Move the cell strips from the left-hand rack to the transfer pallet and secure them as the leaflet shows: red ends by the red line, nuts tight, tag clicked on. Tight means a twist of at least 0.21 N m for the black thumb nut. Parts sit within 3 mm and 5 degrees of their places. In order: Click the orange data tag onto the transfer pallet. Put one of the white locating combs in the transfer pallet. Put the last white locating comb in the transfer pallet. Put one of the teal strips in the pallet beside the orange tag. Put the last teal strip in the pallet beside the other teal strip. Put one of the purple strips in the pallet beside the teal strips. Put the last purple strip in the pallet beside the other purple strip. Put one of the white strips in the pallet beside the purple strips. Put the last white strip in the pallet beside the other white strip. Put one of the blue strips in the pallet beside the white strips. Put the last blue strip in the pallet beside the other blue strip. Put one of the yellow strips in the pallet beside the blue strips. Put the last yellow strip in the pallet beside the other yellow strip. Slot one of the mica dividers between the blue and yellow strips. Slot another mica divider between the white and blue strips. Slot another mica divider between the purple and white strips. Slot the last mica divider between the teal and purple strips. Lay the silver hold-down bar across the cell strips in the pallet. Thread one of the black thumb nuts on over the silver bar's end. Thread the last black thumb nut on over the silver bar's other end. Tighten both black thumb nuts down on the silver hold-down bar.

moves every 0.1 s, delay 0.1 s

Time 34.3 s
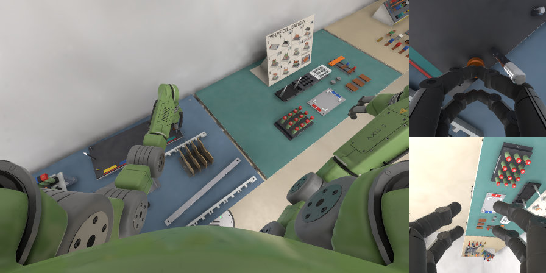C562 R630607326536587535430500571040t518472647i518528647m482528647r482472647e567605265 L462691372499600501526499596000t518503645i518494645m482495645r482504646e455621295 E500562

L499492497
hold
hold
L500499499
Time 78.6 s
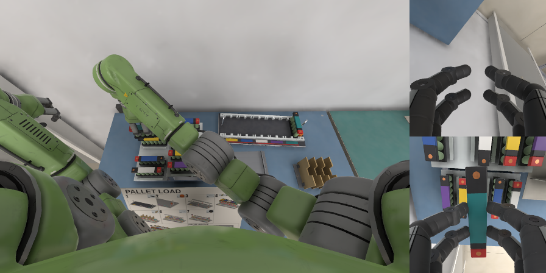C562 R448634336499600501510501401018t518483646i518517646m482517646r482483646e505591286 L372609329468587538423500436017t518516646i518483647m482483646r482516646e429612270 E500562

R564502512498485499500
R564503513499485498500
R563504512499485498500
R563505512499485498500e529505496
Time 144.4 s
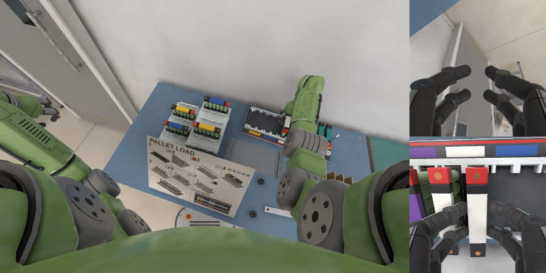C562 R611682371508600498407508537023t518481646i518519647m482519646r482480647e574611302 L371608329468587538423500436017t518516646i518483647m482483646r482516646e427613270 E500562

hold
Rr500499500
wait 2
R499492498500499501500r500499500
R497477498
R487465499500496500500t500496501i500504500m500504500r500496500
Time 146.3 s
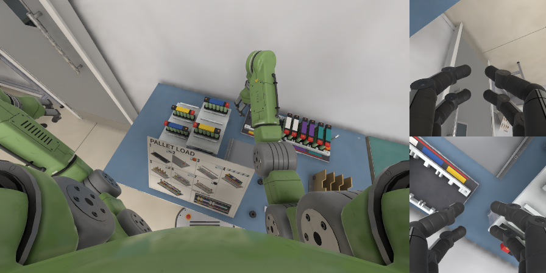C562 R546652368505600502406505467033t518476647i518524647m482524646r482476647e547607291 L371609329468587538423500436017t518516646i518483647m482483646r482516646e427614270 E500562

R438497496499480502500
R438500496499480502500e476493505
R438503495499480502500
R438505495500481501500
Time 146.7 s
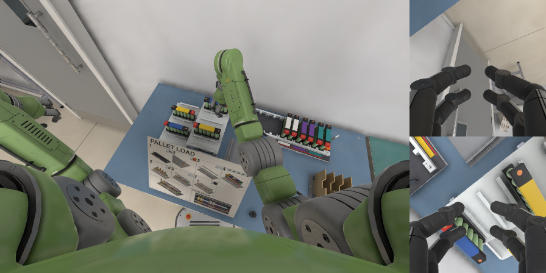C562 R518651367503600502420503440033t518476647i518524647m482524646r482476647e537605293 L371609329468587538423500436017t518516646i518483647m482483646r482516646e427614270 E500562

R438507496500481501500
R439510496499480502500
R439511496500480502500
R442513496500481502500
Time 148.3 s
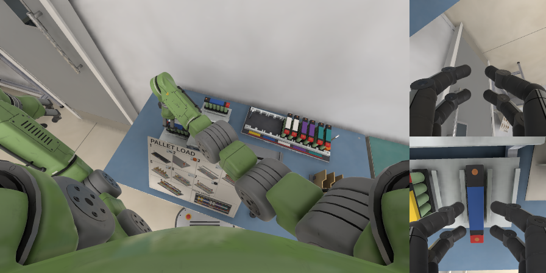C562 R463673364500600500468500405033t518476647i518524647m482524646r482476647e509602302 L371609329468587538423500436017t518516646i518483647m482483646r482516646e428614270 E500562

R504499499
hold
hold
hold
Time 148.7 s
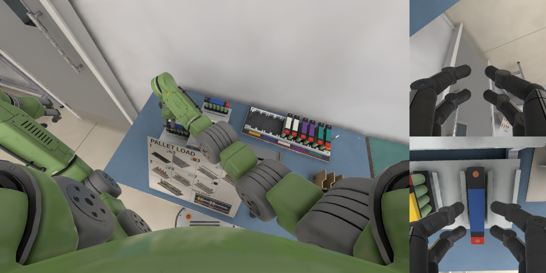C562 R464673364500600500468500405033t518476647i518524647m482524646r482476647e510602302 L371609329468587538423500436017t518516646i518483647m482483646r482516646e427614270 E500562

R502506499
R502513499t500503500i500497500m500497500r500503500
R502515499t500505500i500495500m500495500r500505500
R501513499t500505500i500495500r500505500
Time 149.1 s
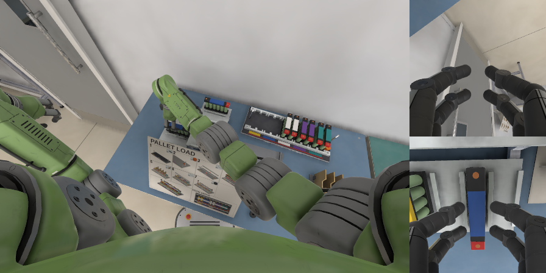C562 R464677364500600500468500405029t518477647i518523647m482523646r482477647e510603302 L371609329468587538423500436017t518516646i518483647m482483646r482516646e428614270 E500562

R501508499t500505500i500495500m500495500r500505500
Rt500505500i500495500m500495500r500505500
Rt500500499i500499500m500498500r500505500
Rt500507497i500490496m500490496r500510496
Rt500515494i500480491m500480491r500520491
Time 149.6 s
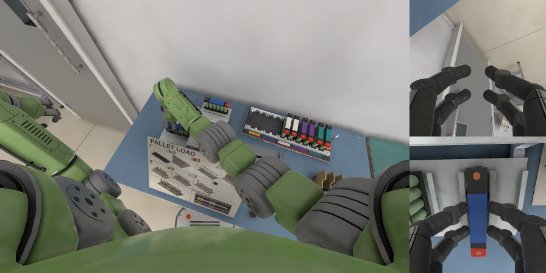C562 R464680364500600500468500405022t518481647i518519647m482519647r482482647e509603303 L371609329468587538423500436017t518516646i518483647m482483646r482516646e427614270 E500562

R502499498t500520491i500472487m500473487r500528486
Rr500527487
hold
Rt500518492
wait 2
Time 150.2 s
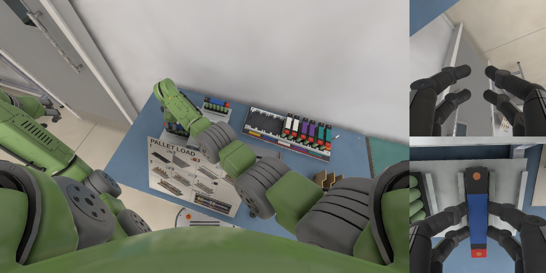C562 R464680364500600500468500405018t518483646i518517646m482517646r482483646e509604302 L371609329468587538423500436017t518516646i518483647m482483646r482516646e428614270 E500562

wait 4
R501483499
R501466499
R500451499
R501442498e498477501
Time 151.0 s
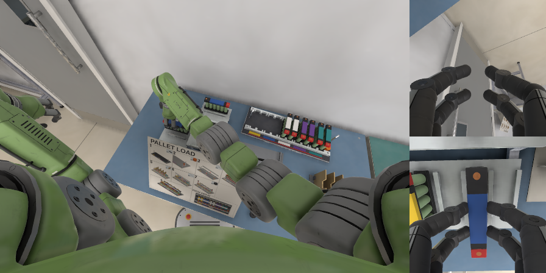C562 R464671364499600500468500405018t518483646i518517646m482517646r482483646e510603301 L371609329468587538423500436017t518516646i518483647m482483646r482516646e428614270 E500562

R501436498e497469503
R504437498499499499500
R516443500499495499500
R531453502499491499500
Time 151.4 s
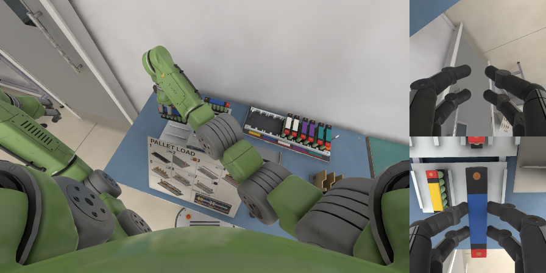C562 R465645364500600500469500405018t518483646i518517646m482517646r482483646e510593301 L371609329468587538423500436017t518516646i518483647m482483646r482516646e428614270 E500562

R547475503499486500500
R558495503499482500500
R564505503499481499500
R564507503499481499500
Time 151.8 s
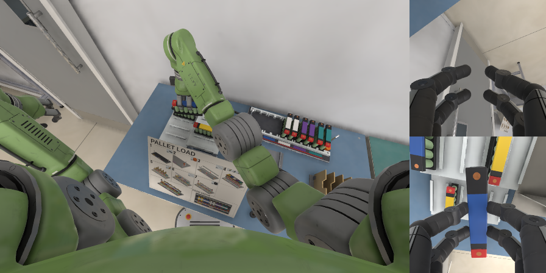C562 R486637366499600500491500400018t518483646i518517646m482517646r482483646e521589299 L372609329468587538423500436017t518516646i518483647m482483646r482516646e428614270 E500562

R563509503499480499500
R562510504499480499500
R562511504500481499500
R562512504500481499500
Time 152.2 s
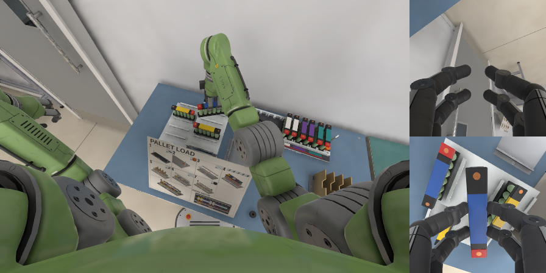C562 R513642368500600499520499402018t518483646i518517646m482517646r482483646e533591295 L371609329468587538423500436017t518516646i518483647m482483646r482516646e427614270 E500562

R562514503499481499500
R561515503499481500500
R560517504500481500500e522511502
R560518504500482499500e522512503
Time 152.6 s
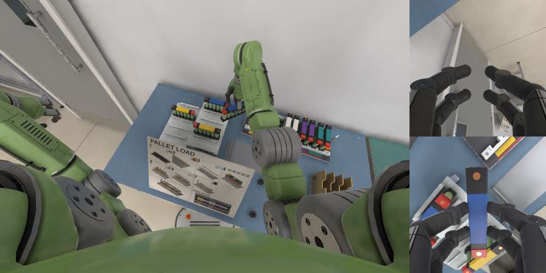C562 R539648370500600498548499412018t518483646i518517646m482517646r482483646e544593294 L371609329468587538423500436017t518516646i518483647m482483646r482516646e427614270 E500562

R559519503500482499500
R558519504501482499500
R558522503501482499500
R557523503500482499500
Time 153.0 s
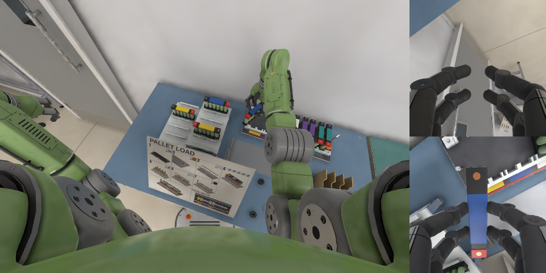C562 R565657371501600498570498428018t518483646i518517646m482517646r482483646e554596295 L371608329468587538423500436017t518516646i518483647m482483646r482516646e427613270 E500562

R557523503500482499500
R556523504501483499500
R553522503501484499500
R546520503501485499500
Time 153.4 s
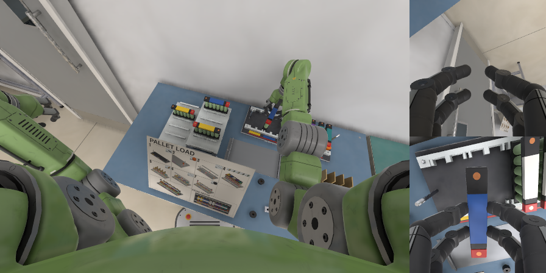C562 R589668373502600498586498449018t518483646i518517646m482517646r482483646e564598300 L371608329468587538423500436017t518516646i518483647m482483646r482516646e426613270 E500562

R532518502501489499500
R518515500501494500500
R507508499
hold
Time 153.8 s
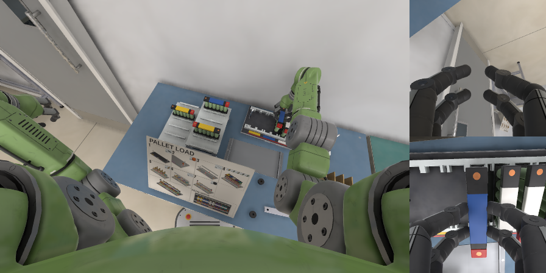C562 R601676374501600498592498462018t518483646i518517646m482517646r482483646e572598304 L371608328468587538423500436017t518516646i518483647m482483646r482516646e426613270 E500562

R499498499501500499500
R499498499
hold
R500500499
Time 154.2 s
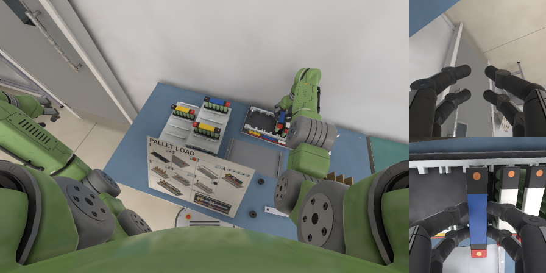C562 R602676374502600499592498462018t518483646i518517646m482517646r482483646e572599304 L371608329468587538423500436017t518516646i518483647m482483646r482516646e427613270 E500562

R500503499501500501500
R499504499e501506500
R499504499
R499504498
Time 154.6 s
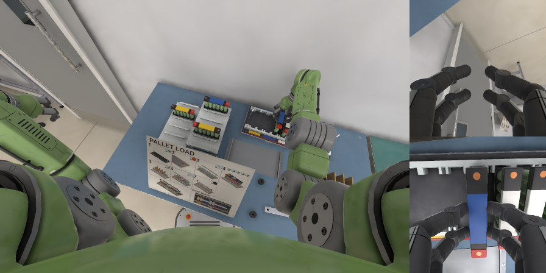C562 R602678374501600500592499462018t518483646i518517646m482517646r482483646e572599304 L371607329468587538423500436017t518516646i518483647m482483646r482516646e426612270 E500562

R500503499
R500504499
R499504499501500501500
R499504498
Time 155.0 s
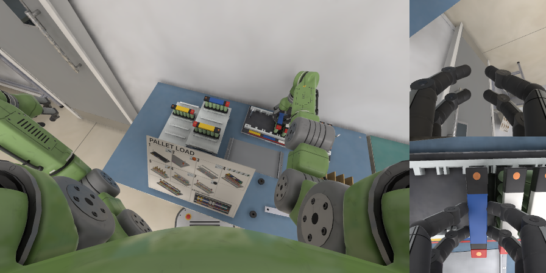C562 R602680374501600500592499462018t518483646i518517646m482517646r482483646e572600304 L371607329468587538423500436017t518516646i518483647m482483646r482516646e426612270 E500562

R499503498
R499501499500500500500
hold
hold
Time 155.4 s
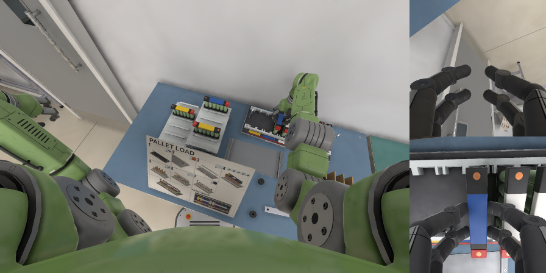C562 R602681374501600500592499462018t518483646i518517646m482517646r482483646e572601304 L371607329468587538423500436017t518516646i518483647m482483646r482516646e426612270 E500562

hold
R500500499t500509497i500486495m500486495r500514495
Rt500499500i500499500m500499500r500501500
Ri500501500m500501500r500499500
Rt500499500i500501500m500501500r500499500
Rt500499500i500501500m500501500r500499500
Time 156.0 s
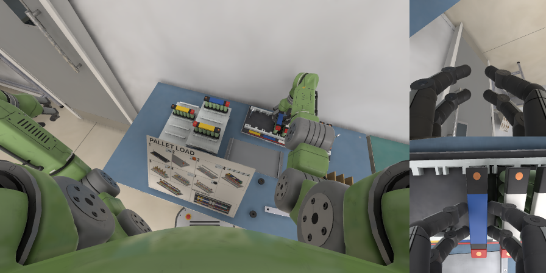C562 R602681374501600500592499462022t518481646i518519646m482519646r482481647e573601305 L371607329468587538423500436017t518516646i518483647m482483646r482516646e426612271 E500562

hold
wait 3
Ri500500499
R500493499
R499480499m500500499e498500497
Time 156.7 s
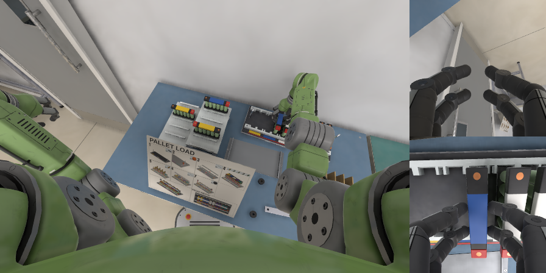C562 R602681374501600500592499462023t518481646i518520646m482520646r482481647e573601304 L371607329468587538423500436017t518516646i518483647m482483646r482516646e427612271 E500562

R491467500500504500500t500497500i500503501m500504500r500496500e494499496
R477461502500512500500t500496500i500504501r500495500
R463463505500519500500t500496500
R452470507500524500500i500502500
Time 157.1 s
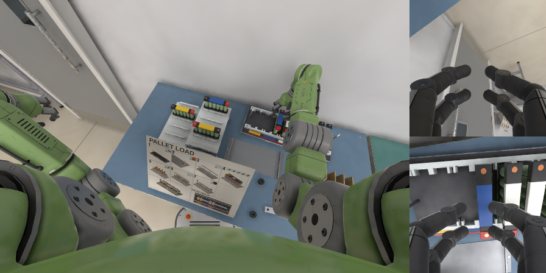C562 R597670375501600501589499454028t518478646i518522646m482522646r482478647e569601302 L371607329468587538423500436017t518516646i518483647m482483646r482516646e426612270 E500562

R446476508499527500500
R444480509499528501500i500501500
R444481509500529501500
R443484509500529501500
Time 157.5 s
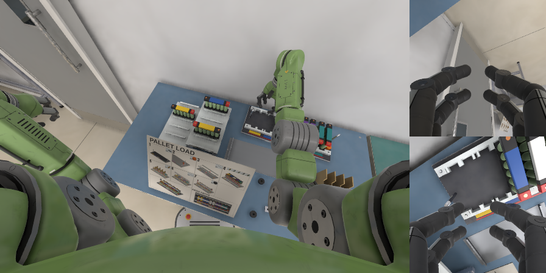C562 R575659379501600500565499424032t518476646i518524646m482524646r482476647e560599303 L371607329468587538423500436017t518516646i518483647m482483646r482516646e427612271 E500562

R443487508500529501500
R443490507500529500500
R443493508500529500500
R442497508500530501500
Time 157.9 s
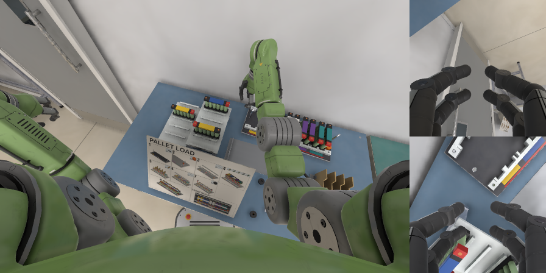C562 R553654383501600500531499405032t518476646i518524646m482524646r482476647e549599306 L371607329468587538423500436017t518516646i518483647m482483646r482516646e427612270 E500562

R445499508501529501500
R449501507501526501500
R458501506500522501500
R470500504500516501500
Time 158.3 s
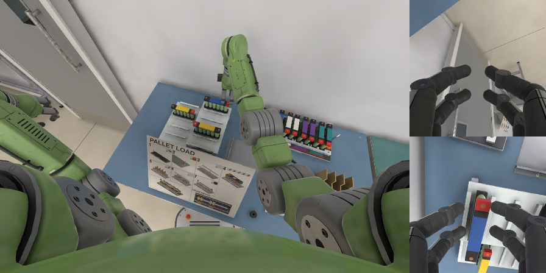C562 R525653387501600499484499401032t518476646i518524646m482524646r482476647e538598312 L371607329468587538423500436017t518516646i518483647m482483646r482516646e427612270 E500562

R483500501501510501500
R494500499
hold
hold
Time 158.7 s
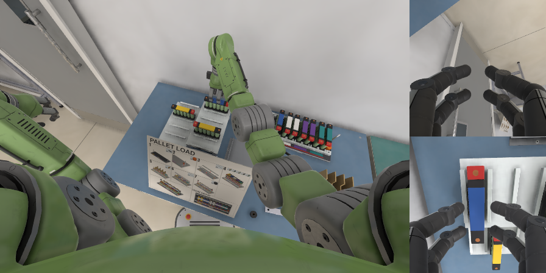C562 R516653389501600499468499405032t518476646i518524646m482524646r482476647e534597314 L371607328468587538423500436017t518516646i518483647m482483646r482516646e427612270 E500562

hold
R501499499
R501500499
R501506499
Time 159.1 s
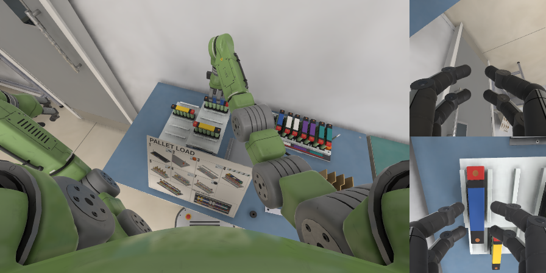C562 R516653389500600499468500405032t518476646i518524646m482524646r482476647e534597314 L371607329468587538423500436017t518516646i518483647m482483646r482516646e427612270 E500562

R502513499t500502500i500498500m500498500r500503500
R502515499t500504500i500495500m500496500r500505500
R502513499t500504500r500505500
R501507499t500504500i500495500m500496500r500505500
